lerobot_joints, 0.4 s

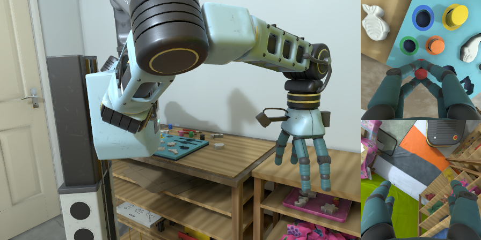R joints -27 122 30 113 117 -78 -54, 412 -292 213, 0 0 -100, 0 100 0, 112, tips 19 -66 131, 19 66 131, -19 66 131, -19 -66 131. L joints 63 134 -106 79 -62 60 -165, -1 720 58, 0 0 -100, -18 -98 0, 0, tips 19 6 131, 19 -6 132, -19 -6 131, -19 6 131. Torso joints 659. Base. Camera 153 -816 452, 3 97 -22, 100 -4 -4
{"right_j1.pos": -27.3, "right_j2.pos": 122.5, "right_j3.pos": 29.7, "right_j4.pos": 113.2, "right_j5.pos": 116.6, "right_j6.pos": -77.8, "right_j7.pos": -53.9, "right_grip.pos": 100, "right_thumb_x.pos": 18.6, "right_thumb_y.pos": -65.9, "right_thumb_z.pos": 131.1, "right_index_x.pos": 18.6, "right_index_y.pos": 65.7, "right_index_z.pos": 131.2, "right_middle_x.pos": -18.6, "right_middle_y.pos": 65.7, "right_middle_z.pos": 131.2, "right_ring_x.pos": -18.6, "right_ring_y.pos": -65.7, "right_ring_z.pos": 131.2, "left_j1.pos": 62.8, "left_j2.pos": 133.8, "left_j3.pos": -105.6, "left_j4.pos": 79.0, "left_j5.pos": -62.3, "left_j6.pos": 60.4, "left_j7.pos": -165.0, "left_grip.pos": 0, "left_thumb_x.pos": 18.8, "left_thumb_y.pos": 6.1, "left_thumb_z.pos": 131.1, "left_index_x.pos": 18.6, "left_index_y.pos": -5.6, "left_index_z.pos": 131.5, "left_middle_x.pos": -18.6, "left_middle_y.pos": -5.9, "left_middle_z.pos": 131.0, "left_ring_x.pos": -18.6, "left_ring_y.pos": 5.8, "left_ring_z.pos": 131.1, "t1.pos": 658.7, "forward.pos": 0.0, "left.pos": 0.0, "turn_left.pos": 0.0}

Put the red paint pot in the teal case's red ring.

{"right_j1.pos": -27.3, "right_j2.pos": 122.5, "right_j3.pos": 29.7, "right_j4.pos": 113.2, "right_j5.pos": 116.6, "right_j6.pos": -77.8, "right_j7.pos": -54.0, "right_grip.pos": 100, "right_thumb_x.pos": 18.6, "right_thumb_y.pos": -65.8, "right_thumb_z.pos": 131.2, "right_index_x.pos": 18.6, "right_index_y.pos": 65.7, "right_index_z.pos": 131.2, "right_middle_x.pos": -18.6, "right_middle_y.pos": 65.7, "right_middle_z.pos": 131.2, "right_ring_x.pos": -18.6, "right_ring_y.pos": -65.7, "right_ring_z.pos": 131.2, "left_j1.pos": 63.8, "left_j2.pos": 132.7, "left_j3.pos": -107.6, "left_j4.pos": 78.3, "left_j5.pos": -62.3, "left_j6.pos": 59.0, "left_j7.pos": -165.2, "left_grip.pos": 0, "left_thumb_x.pos": 18.7, "left_thumb_y.pos": 0.0, "left_thumb_z.pos": 128.6, "left_index_x.pos": 18.6, "left_index_y.pos": 4.7, "left_index_z.pos": 127.2, "left_middle_x.pos": -18.6, "left_middle_y.pos": 3.2, "left_middle_z.pos": 126.9, "left_ring_x.pos": -18.6, "left_ring_y.pos": -3.4, "left_ring_z.pos": 127.0, "t1.pos": 658.7, "forward.pos": -0.1, "left.pos": -0.2, "turn_left.pos": 0.0}
